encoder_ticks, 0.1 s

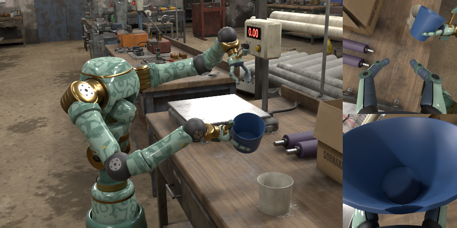R joints 49 18 -34 93 56 -48 113, 537 18 173, 61 73 -30, 50 -65 -58, 82, tips 0 -45 97, 0 49 96. L joints 98 53 -60 97 -91 89 -78, 471 182 307, 46 -31 -83, -54 -84 2, 31, tips 0 21 97, 0 -21 97. Torso joints 369. Camera 966 -1126 632, -49 82 -30, 86 50 -5
2601,2252,1666,3105,2687,1505,3336,82,0,-45,97,0,49,96,3158,2646,1367,3148,1018,3058,1164,31,0,21,97,0,-21,97,369

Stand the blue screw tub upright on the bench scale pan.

2601,2264,1627,3152,2603,1473,3331,67,0,-12,97,0,-4,91,3164,2564,1336,3092,991,3074,1211,32,0,21,97,0,-21,97,369
